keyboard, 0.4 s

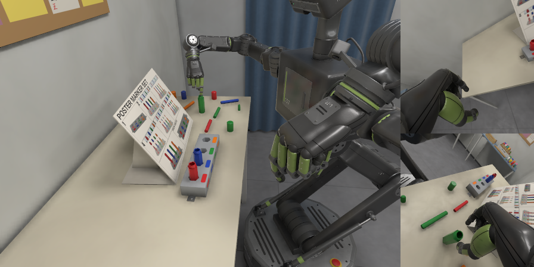R -41 481 1146, 0 100 0, 13 0 -99, 26, tips 15 18 125, 15 76 126, 6 44 74, -10 41 66, -22 39 59. L 137 297 330, 0 100 1, 99 0 12, 26, tips 16 -18 124, 15 -76 125, 6 -44 74, -10 -40 66, -22 -39 60. Base. Camera 599, -4 53 85, 100 8 0

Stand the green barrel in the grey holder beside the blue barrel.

R> f36 w1 x14 thumb 0 7 0 index 0 -9 0
